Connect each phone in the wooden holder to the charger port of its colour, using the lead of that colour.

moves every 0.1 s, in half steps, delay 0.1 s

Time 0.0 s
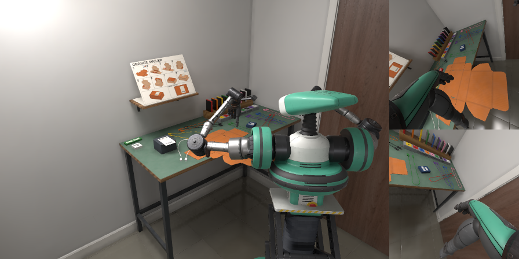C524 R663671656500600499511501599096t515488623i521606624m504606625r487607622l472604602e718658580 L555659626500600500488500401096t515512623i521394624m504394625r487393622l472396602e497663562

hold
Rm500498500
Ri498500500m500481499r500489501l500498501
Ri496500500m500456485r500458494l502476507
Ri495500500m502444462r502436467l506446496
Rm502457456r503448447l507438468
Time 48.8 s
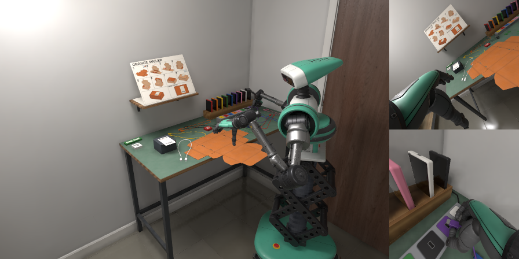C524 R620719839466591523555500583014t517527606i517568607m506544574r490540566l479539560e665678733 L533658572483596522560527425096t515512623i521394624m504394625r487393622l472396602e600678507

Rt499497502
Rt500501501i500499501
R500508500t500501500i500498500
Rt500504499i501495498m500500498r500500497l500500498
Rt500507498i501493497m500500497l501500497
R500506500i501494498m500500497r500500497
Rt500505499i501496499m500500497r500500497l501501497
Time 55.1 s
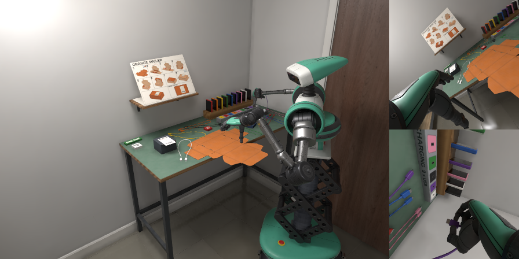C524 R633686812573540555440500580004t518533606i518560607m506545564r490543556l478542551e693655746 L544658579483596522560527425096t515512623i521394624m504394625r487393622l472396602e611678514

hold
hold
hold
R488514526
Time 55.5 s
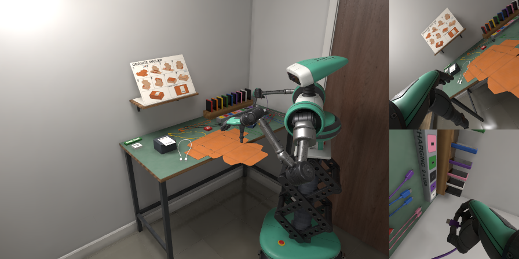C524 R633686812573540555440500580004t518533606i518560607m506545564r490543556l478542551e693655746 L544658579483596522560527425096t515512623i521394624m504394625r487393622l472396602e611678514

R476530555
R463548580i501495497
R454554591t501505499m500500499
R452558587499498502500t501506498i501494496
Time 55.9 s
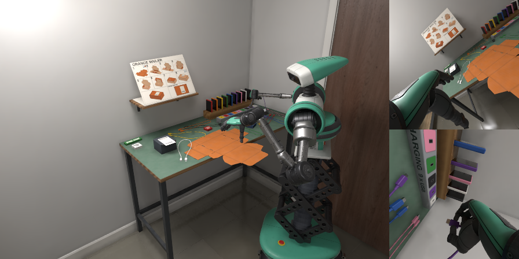C524 R626695827574540554441500581004t518533606i519560607m506545564r490543556l478542551e680669744 L544658579483596522560527425096t515512623i521394624m504394625r487393622l472396602e611678514

R458556576t501507497i501493496
R468552556t500508497i501492496
R475548536t500509496
R484536521
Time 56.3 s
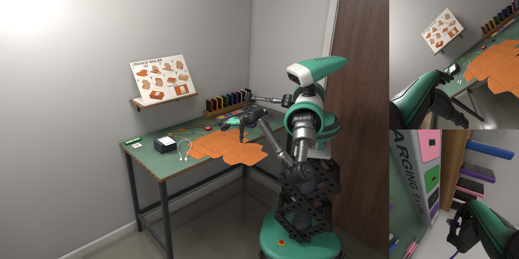C524 R619706840573541554441500580004t519533606i518560607m506545563r490543556l478542551e663674741 L544658579483596522560527425096t515512623i521394624m504394625r487393622l472396602e611678514

R490524513i502491495
R495512506t500507497i501492496
Rt500504498i501495497r500500499
Rt500503499i501496498
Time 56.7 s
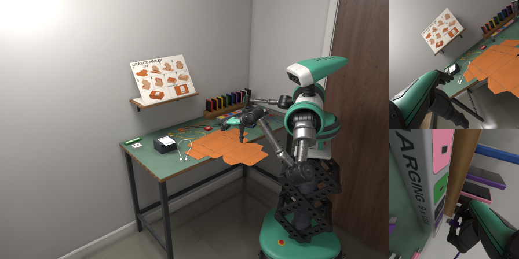C524 R617709841573541555440500580004t519533606i518560607m506545563r490543556l478542551e659674740 L544658579483596522560527425096t515512623i521394624m504394625r487393622l472396602e611678514

hold
Rr500500501
Rm500500501
R502500501
hold
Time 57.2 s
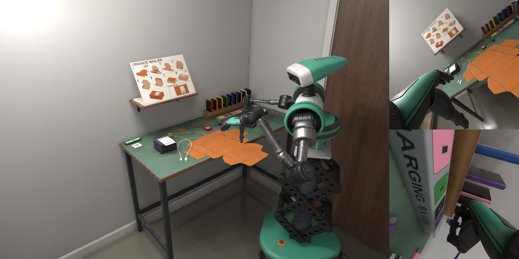C524 R617709841573541555440500580004t518533606i518560607m506545563r490543557l478542551e659674740 L544658579483596522560527425096t515512623i521394624m504394625r487393622l472396602e611678514

R502498501
hold
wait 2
R499508494501500496500t500505498i501495497
R498518489500498493500m500500499r500500499
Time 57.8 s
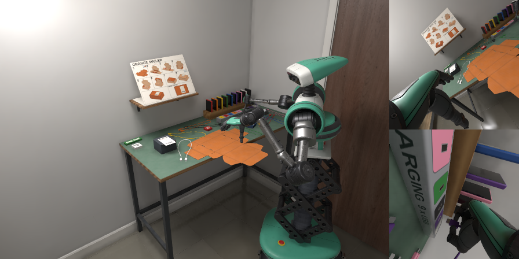C524 R618709842573541555440500580004t518533606i518560607m506545564r490543557l478542551e659674740 L544658579483596522560527425096t515512623i521394624m504394625r487393622l472396602e610678514

R497520490500498493500t500506498i501494497
R498516496
R498510499
R500508500
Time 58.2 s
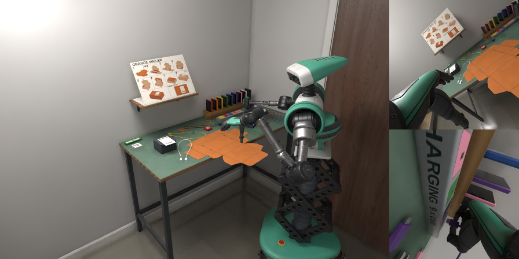C524 R617713840574538556439502579004t519533606i518560607m506545563r490543556l478542551e658675739 L544658579483596522560527425096t515512623i521394624m504394625r487393622l472396602e611678514

R500506500
R500506500
R502506501
R503504502t500506497
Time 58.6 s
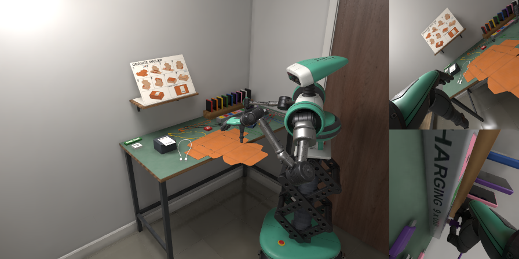C524 R617714840574538556439502579004t518533606i518560607m506545563r490543556l478542551e658676739 L544658579483596522560527425096t515512623i521394624m504394625r487393622l472396602e611678514

R500504500t501508497i501492496
R498504499t501509496i501491495
Rt502510495i502490494
R504502501t502512495i503488494
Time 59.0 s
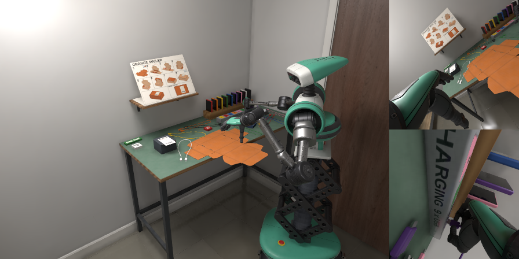C524 R617714840574538556439502579004t517533606i518560607m506545563r490543556l478542551e658676739 L544658579483596522560527425096t515512623i521394624m504394625r487393622l472396602e611678514

R504502501t502513494i503487493
R502502501
hold
hold
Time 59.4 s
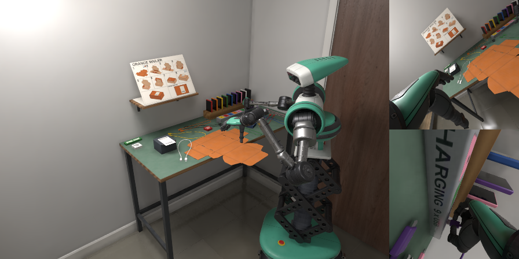C524 R617714840574538556439502579003t517534606i522560607m506545563r490543556l478542551e658676739 L544658579483596522560527425096t515512623i521394624m504394625r487393622l472396602e611678514

hold
hold
hold
R503496500
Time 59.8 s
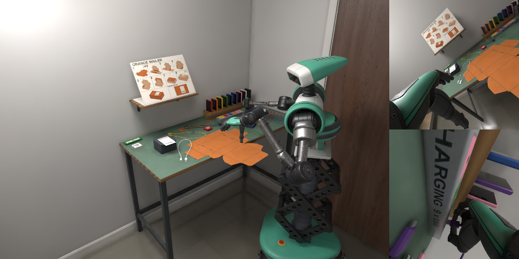C524 R617714840574538556439502579003t517534606i522560607m506545563r490543556l478542551e658676739 L544658579483596522560527425096t515512623i521394624m504394625r487393622l472396602e611678514

R503488500t503510495i499489494
R502482501t503508496i498491495
R500482500t503505498i498494497r500501499
R500488500t501504498i499495497
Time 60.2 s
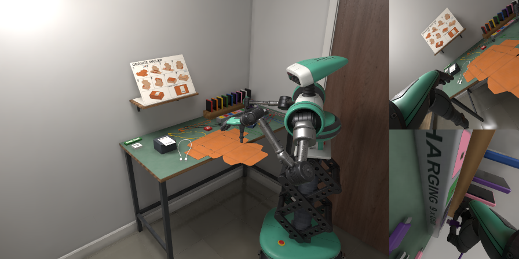C524 R617711840574538556439502579004t519533607i519560607m506545563r490543556l478542551e659675739 L544658579483596522560527425096t515512623i521394624m504394625r487393622l472396602e610678514

R500494500i500496498
hold
Rr500500501
R500500500499500502500
R497504498490496503500t500506497i501495497
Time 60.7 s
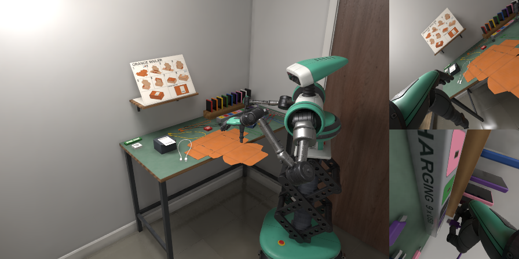C524 R617710840574538556439502579004t519533606i518560607m506545563r490543556l478542551e659675740 L544658579483596522560527425096t515512623i521394624m504394625r487393622l472396602e611678514

R495510496483494502500i501494497
R497510498r500500499
R500508500494498501500
R500508500
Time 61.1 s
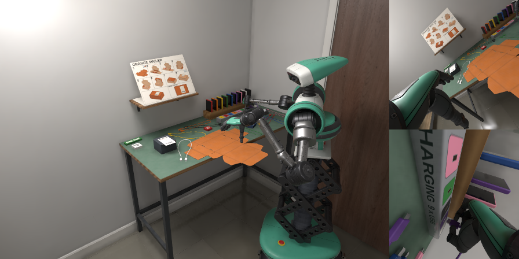C524 R617712840572543554437507577004t519533606i518560607m506545563r490543556l478542551e660675740 L544658579483596522560527425096t515512623i521394624m504394625r487393622l472396602e611678514

R500508500
R501508498
R501506498
R502504501
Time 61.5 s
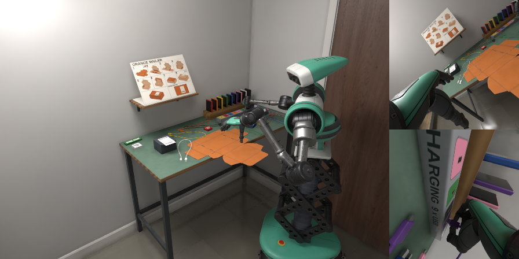C524 R617714840572544554437508577004t519533606i518560607m506545563r490543556l478542551e660675740 L544658579483596522560527425096t515512623i521394624m504394625r487393622l472396602e611678514

R503502502
R500502500t501508497i501493496
R497502498t501506498i501494497
R498502499t501507498i501493497
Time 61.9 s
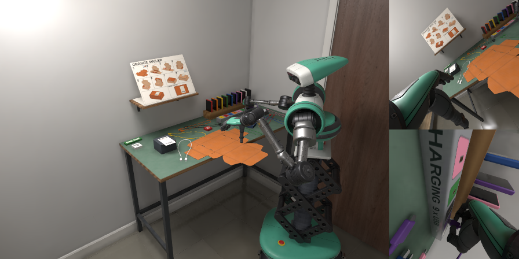C524 R617714840572544554437508577004t518533606i518560607m506545563r490543556l478542551e659675739 L544658579483596522560527425096t515512623i521394624m504394625r487393622l472396602e611678514

R503500502t501508496i502492496
R503500502t501510495i502491495
R500502500t501509496i502492496
Rt501510496i501491495
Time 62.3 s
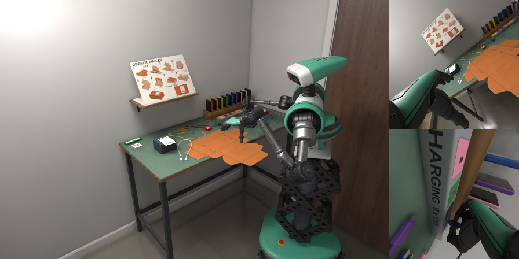C524 R617714840572544554437508577004t518533606i519560607m506545563r490543556l478542551e659675740 L544658579483596522560527425096t515512623i521394624m504394625r487393622l472396602e611678514

Rt501511495i501490494
Rt502512494i502488494
R502500501t502514493i503487493
hold
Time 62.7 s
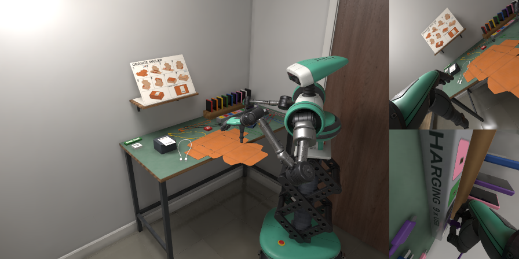C524 R616714839572544554437508577004t519533606i518560607m506545563r490543556l478542551e659675739 L544658579483596522560527425096t515512623i521394624m504394625r487393622l472396602e611678514

hold
hold
hold
hold
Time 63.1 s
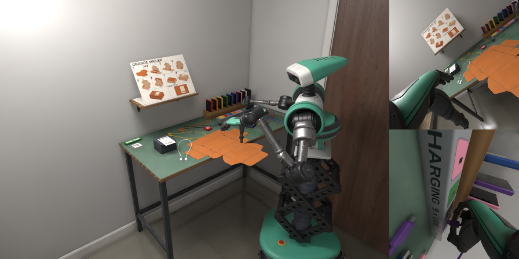C524 R616714840572544555437508577003t518535606i522561608m506545563r490543556l478542551e659675740 L544658579483596522560527425096t515512623i521394624m504394625r487393622l472396602e611678514

hold
hold
R501500498503500502500t503517491i500482488
R501500498508500506500t503518490i500481487
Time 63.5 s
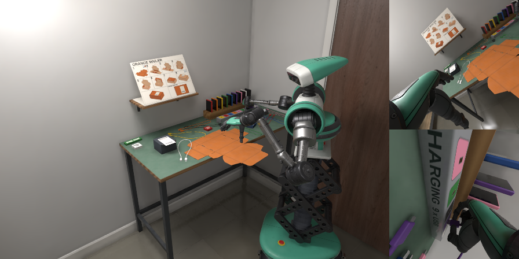C524 R616714839571544555437507577003t518535606i521561608m506545563r490543556l478542551e660675740 L544658579483596522560527425096t515512623i521394624m504394625r487393622l472396602e610678514

R503500500511500508500t504519489
R502504501511500508500t504518490i503482489
R502506501510500507500t503520488i503481488
R499508502506500505500
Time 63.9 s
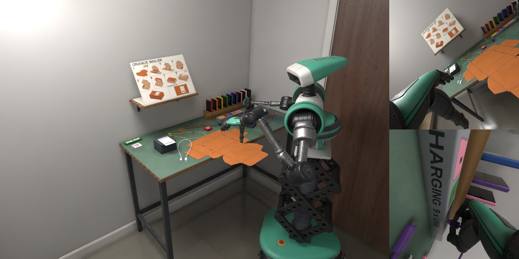C524 R617714839569544558437497577003t519534607i518560608m506545563r490543556l478542551e663677739 L544658579483596522560527425096t515512623i521394624m504394625r487393622l472396602e611678514

hold
R499508502
R500508503500500500500
hold
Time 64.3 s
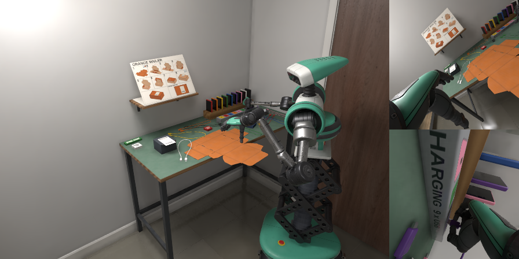C524 R617714839568543559437495577003t518534607i519560608m506545563r490543556l478542551e663677739 L544658579483596522560527425096t515512623i521394624m504394625r487393622l472396602e611678514

hold
hold
hold
hold
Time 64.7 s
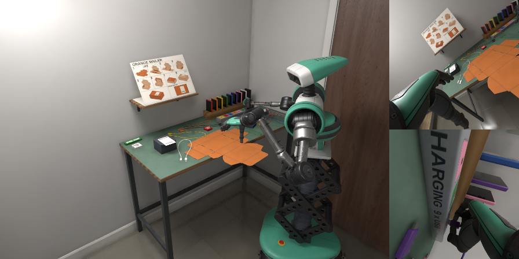C524 R616715839568543559437495577003t518534607i519560608m506545563r490543556l478542551e663677739 L544658579483596522560527425096t515512623i521394624m504394625r487393622l472396602e611678514

hold
Rt505523486i504479485
R502508501t505526482i505476482
R500512503t505527481i505476481
R499514502i506476482
